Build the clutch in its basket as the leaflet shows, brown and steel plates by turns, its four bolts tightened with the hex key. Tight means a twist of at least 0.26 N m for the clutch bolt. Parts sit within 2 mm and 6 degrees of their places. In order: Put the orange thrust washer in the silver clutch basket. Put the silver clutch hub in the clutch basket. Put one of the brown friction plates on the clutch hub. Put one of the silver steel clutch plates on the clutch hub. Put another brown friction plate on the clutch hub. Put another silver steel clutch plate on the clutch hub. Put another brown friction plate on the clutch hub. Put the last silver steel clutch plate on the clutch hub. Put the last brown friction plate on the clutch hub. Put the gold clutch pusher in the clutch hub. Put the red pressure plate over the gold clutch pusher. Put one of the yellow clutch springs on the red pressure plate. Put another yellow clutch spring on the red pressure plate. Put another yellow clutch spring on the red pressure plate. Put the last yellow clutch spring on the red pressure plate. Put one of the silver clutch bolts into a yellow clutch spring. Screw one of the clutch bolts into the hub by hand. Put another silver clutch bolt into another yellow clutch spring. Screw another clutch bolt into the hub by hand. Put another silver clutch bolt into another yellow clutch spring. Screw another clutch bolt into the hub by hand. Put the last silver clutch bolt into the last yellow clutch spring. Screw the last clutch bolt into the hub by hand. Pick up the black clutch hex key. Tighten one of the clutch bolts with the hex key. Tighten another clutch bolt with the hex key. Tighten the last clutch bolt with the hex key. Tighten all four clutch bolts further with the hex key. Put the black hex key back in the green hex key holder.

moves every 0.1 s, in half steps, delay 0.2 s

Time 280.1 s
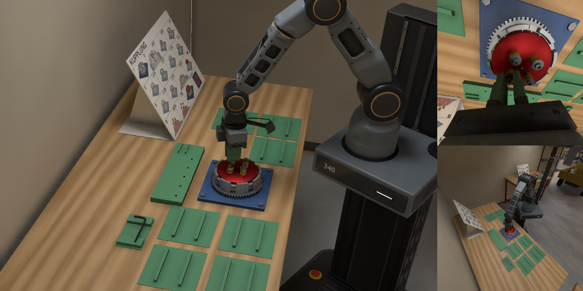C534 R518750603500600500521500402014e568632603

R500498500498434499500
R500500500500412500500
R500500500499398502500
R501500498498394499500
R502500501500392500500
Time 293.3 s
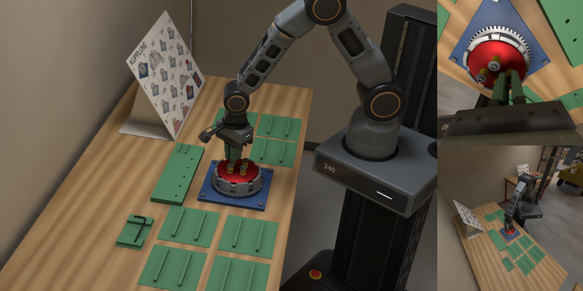C534 R518751603500600500444500583009e568632603

R500500500502608501500
R500500500502606501500
R500500500500606500500
R498500499500608500500
R498500499500608500500
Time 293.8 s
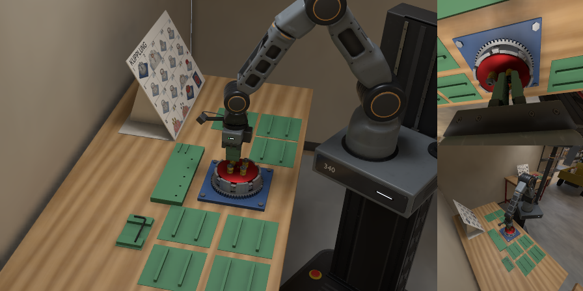C534 R519751603500600500532500595009e568632603

R500500500500606500500
R500500500502606501500
R500500500503608499500
R500500500500608500500
R500500500500608500500
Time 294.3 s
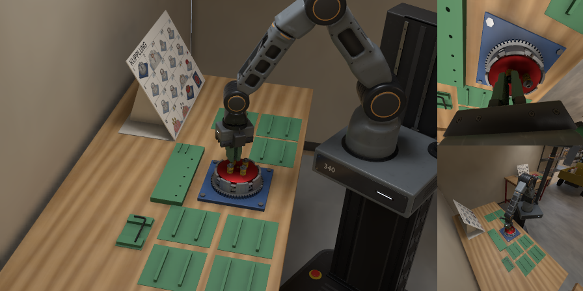C534 R518751603500600500599500513009e568632603

R500500500500608500500
R500500500500606500500
R500500500503604499500
R500500500503596499500
R500500500500580500504
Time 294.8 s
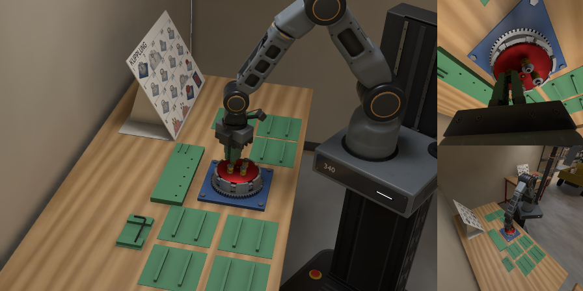C534 R518751603500600500563500423009e568632603

R500500500500548500500
hold
R500500500500502500500
hold
hold
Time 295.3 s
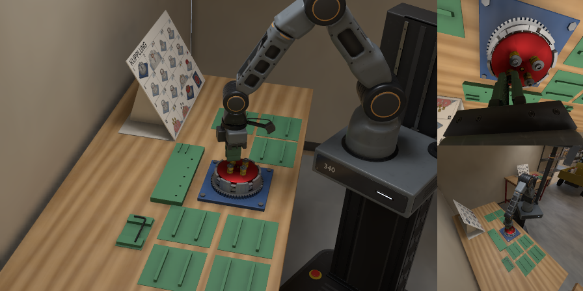C534 R518751603500600500520500402010e568632603

R500500500500494500500
R500500500500466500500
R500500500500434500500
R500498500500410500500
R501498498498398499500
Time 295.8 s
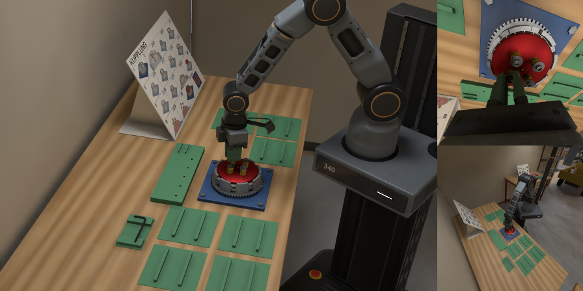C534 R518751603500600500530500405013e568632603

R501500498498394499500
R500500500497394501500
R500500500499392502500
R500500500500392500500
R500500500500394500500
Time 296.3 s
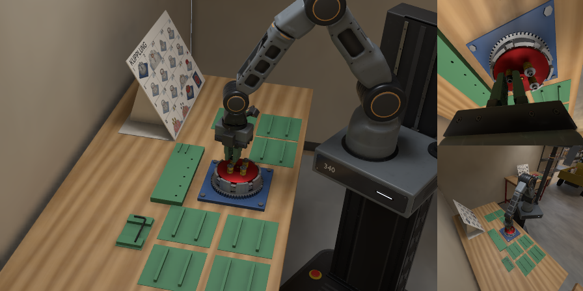C534 R518751603500600500597500478013e568632603

R500500500498394499500
R502500501498392499500
R502500501500392500500
R500500500500394500500
R500500500498394499500
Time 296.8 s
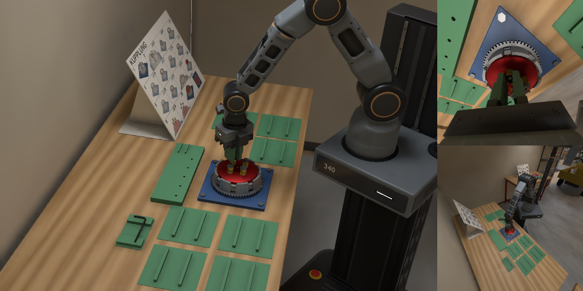C534 R518751603500600500577500564013e568632603

R499500502498392499500
R499500502500392500500
R500500500500394500500
R500500500498394499500
R500500500498392499500
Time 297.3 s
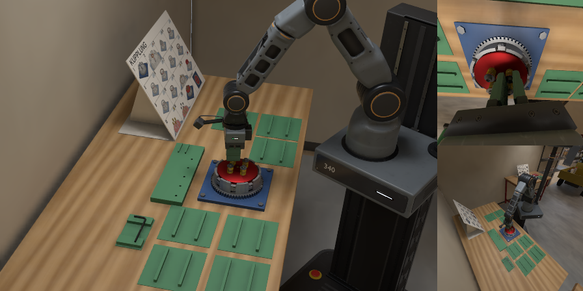C534 R518751603500600500486500599013e568632603

R500500500499392502500
R500500500499392502500
R500500500500394500500
R499500502500394500500
R500500500498392499500
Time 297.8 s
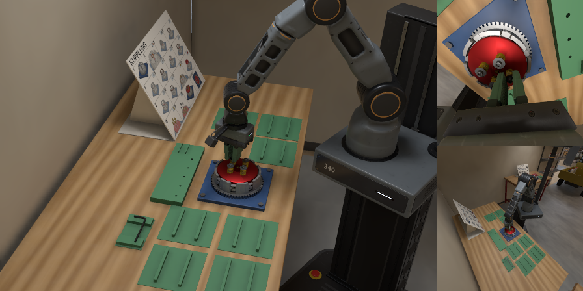C534 R518751603500600500408500540013e568632603

R500500500498392499500
R498500499500394500500
R498500499500394500500
R500500500498394499500
R500500500497404501500
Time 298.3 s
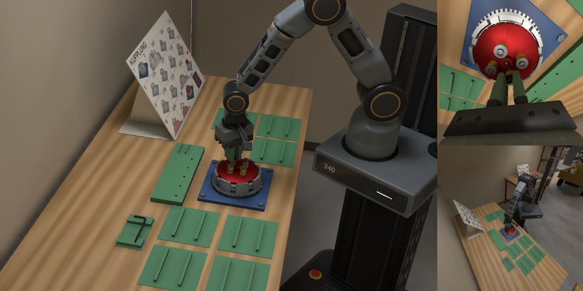C534 R518751603500600500424500435013e568632603

R500500500499420502500
R500500500500452500500
hold
hold
R500500500500502500495
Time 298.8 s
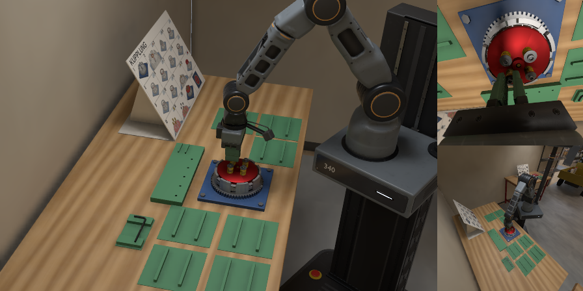C534 R518751603500600500482500402013e568633603

hold
R500500500500500500500
hold
hold
hold
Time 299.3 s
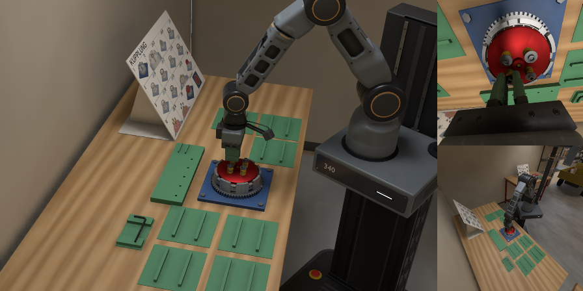C534 R518751603500600500482500402010e568633603

R500500500500500500497
hold
hold
R500500500500534500500
R500500500500570500500
R500500500502590501500
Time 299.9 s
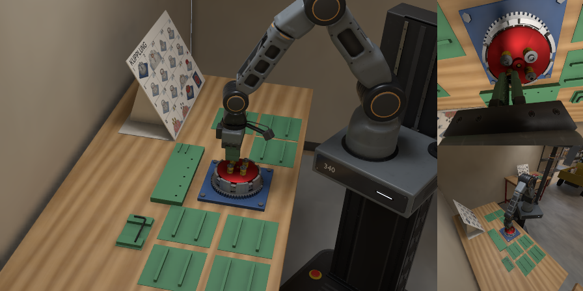C534 R518751603500600500479500402008e568633603

R500500500502602501500
R500500500500606500500
R500500500500608500500
R500500500501608498500
R500500500501608498500
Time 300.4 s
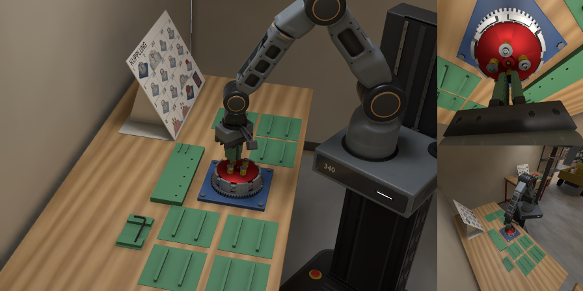C534 R518751603500600500415500448008e568632603

R500500500502606501500
R500500500502606501500
R501500498500608500500
R500502500500608500500
R500502500501608498500
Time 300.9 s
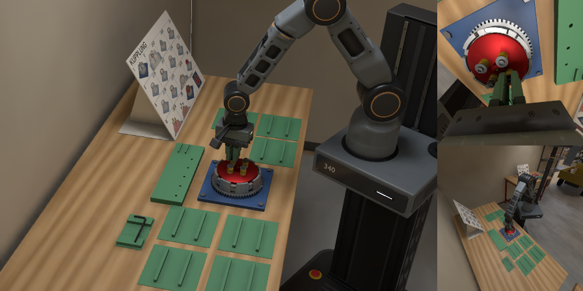C534 R518751603500600500416500554008e568632603

R501500498501608498500
R501500498502606501500
R500502500502606501500
R500502500500608500500
R500502500500608500500
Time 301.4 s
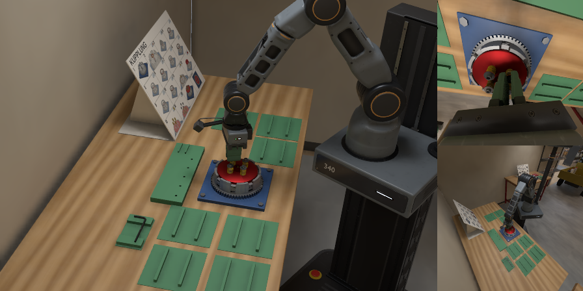C534 R519751603500600500502500600008e568632603

R498500499500608500500
R498500499500608500500
R498502499500608500500
R500502500500606500500
R500502500502606501500
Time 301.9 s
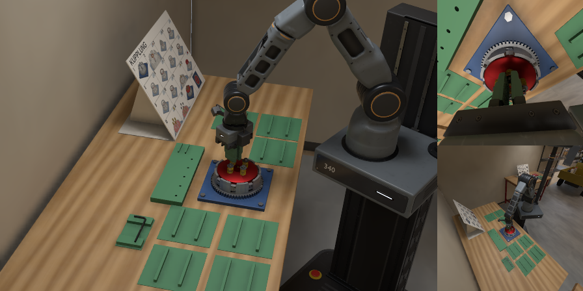C534 R518751603500600500586500550008e568632603

R500502500503608499500
R500502500501608498500
R500502500500608500500
R500502500502608501500
R499502502502606501505
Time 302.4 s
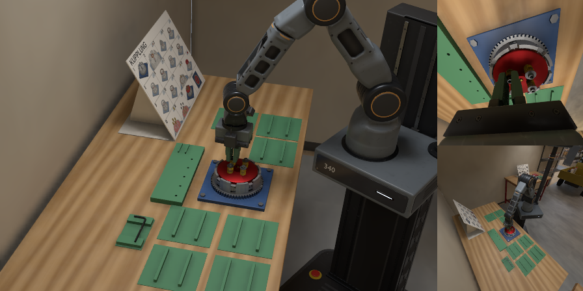C534 R518751603500600500589500453009e568633603

R500502500500598500500
R500502500500582500500
R502502501501548498500
hold
hold
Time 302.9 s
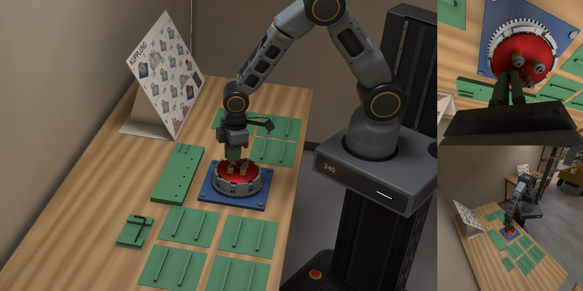C534 R518751603499600500526500403009e568633603

R502502501500500500500
hold
hold
R502502501500500500513
hold
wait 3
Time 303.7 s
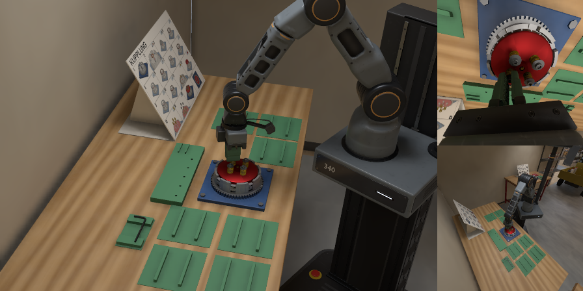C534 R518751603499600500519500402011e568633603

hold
R500488500
R498466499
R485458484496492505500
R457464459487478512500
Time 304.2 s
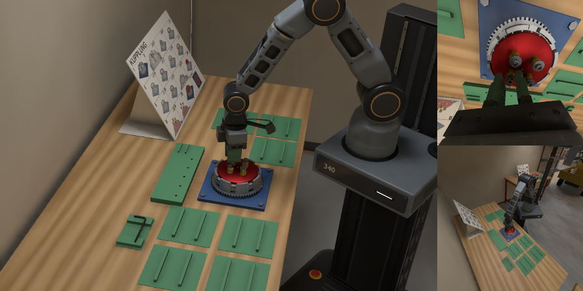C534 R518750603500600500519500402022e568632603

R435484440481468518506
R422506427477462523500
R418520421474458525500
R417522419473456526500
R415522418473458526500
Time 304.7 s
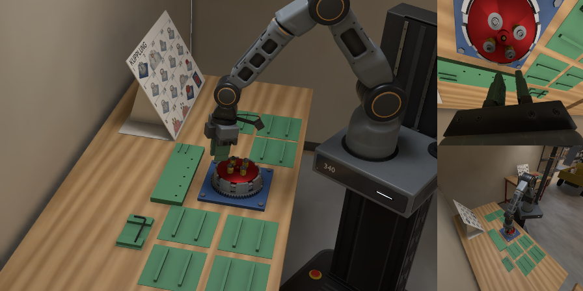C534 R504745589487598483544490411028e565634600

R417520419473458526500
R417520419473458528500
R419520419473458528500
R419522419473458528500
R419522419473458526500
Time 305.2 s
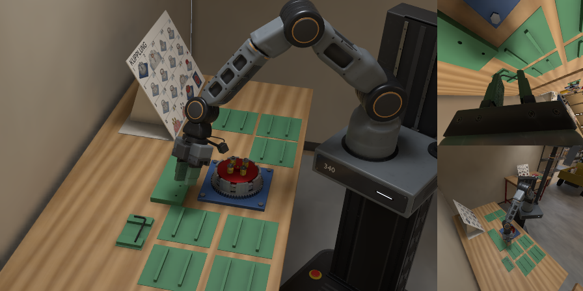C534 R481750566478586453578487439028e551650596

R422522423473458526500
R427524427473458526500
R446528444480468520500
R472536471490486511500
R491530488
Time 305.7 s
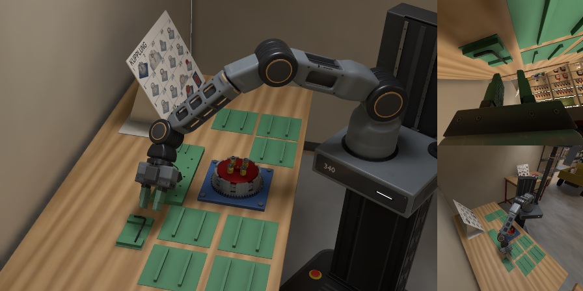C534 R461756546484567428597497476028e539679592

hold
R498504499
hold
hold
hold
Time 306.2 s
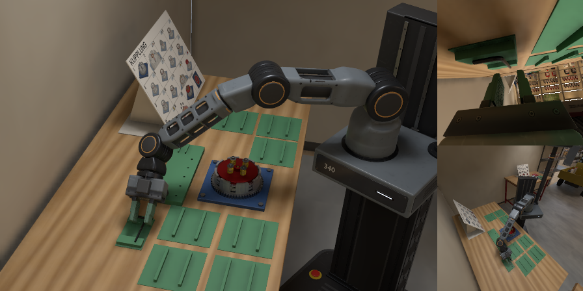C534 R458761543484564425598500479028e538685592

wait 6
R500512500500498500500
R500524500
R500530500
R502524501
R502514501
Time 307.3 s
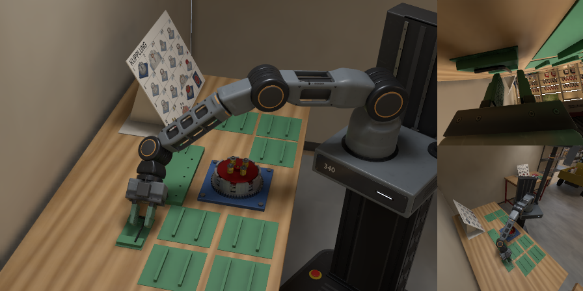C534 R458765543485564425598500480028e537689591

hold
hold
R500500500500500500472
hold
hold
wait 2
